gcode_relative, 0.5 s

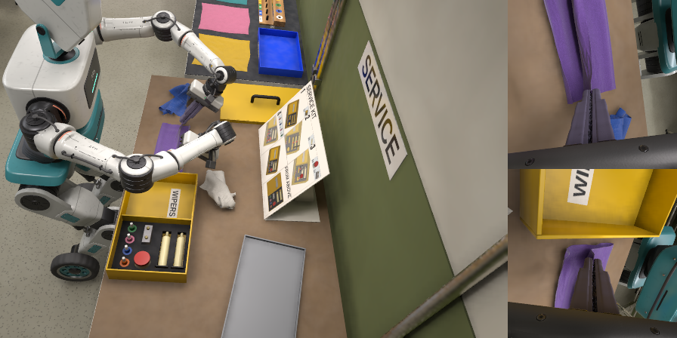R 402 -161 45, -61 17 -77, -78 -1 62, 2. L 430 52 47, -55 -1 -84, -83 11 54, 2. Base. Camera 471 -1063 1131, 15 62 -77, 99 -8 13

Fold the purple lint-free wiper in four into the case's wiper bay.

T1 G91 G1 X10.8 Y-1.9 Z-19.0 A0.4 B3.8 C0.5 S0.0
T2 G91 G1 X11.3 Y-2.8 Z-18.6 A0.0 B2.9 C0.1 S0.0
